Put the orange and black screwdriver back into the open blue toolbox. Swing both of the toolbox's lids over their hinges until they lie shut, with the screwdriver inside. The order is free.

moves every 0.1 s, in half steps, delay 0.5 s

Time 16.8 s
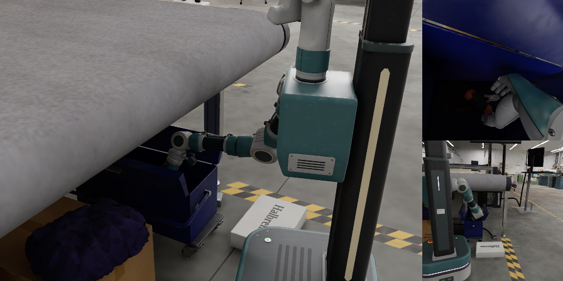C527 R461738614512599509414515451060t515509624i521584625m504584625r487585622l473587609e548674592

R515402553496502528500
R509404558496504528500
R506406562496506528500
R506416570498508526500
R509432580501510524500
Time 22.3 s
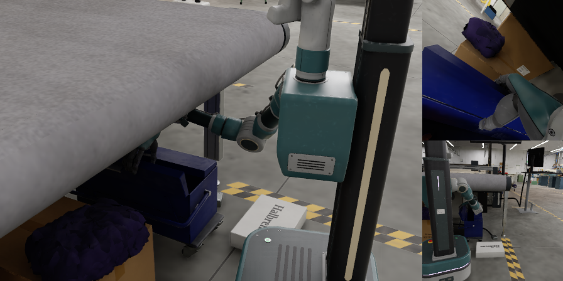C527 R443696595487599492446486417085t515497625i521598625m504596625r487598621l473599605e535665598

R523516555507498486500i500499500r500497500l499500500
R521528551507496488500l500501500
R521540547507496488500m500496500
R516544533l499505498
R511540519504498492500i500498500m500495500r500499500l499507497
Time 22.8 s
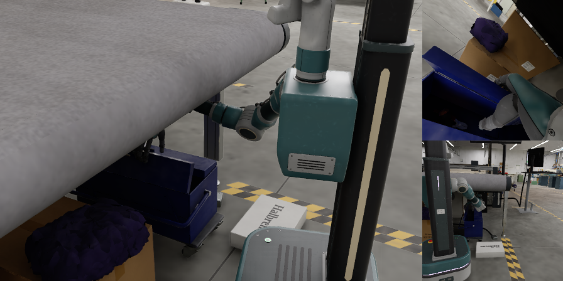C527 R450694611496600495448494415085t515497625i521596626m504598625r488598622l472597606e535659605

R504532508i500499500m499494500r500501500
R502526502i500501500m499493501r500502500l499511496
R502524500i500501500m499492501l499515495
R502524498l499517494
R500518496m499491501l499519492
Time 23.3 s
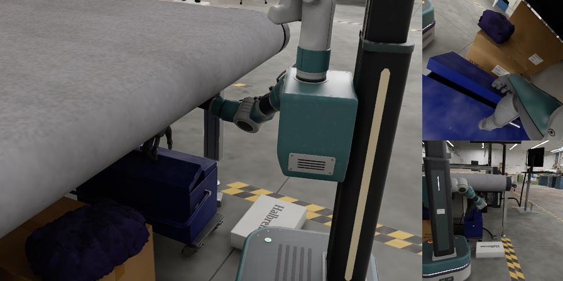C527 R456700625504600499449501414086t515497625i521596625m504599625r488595622l473589609e533654608

R498514492504496496500l498521491
Rm499489502
Rm499487502l497522490
R499510490t500497500i500504500m499490503r500504500l497524488
R501494486t500491498i500508499m498495503r500509500l498527486
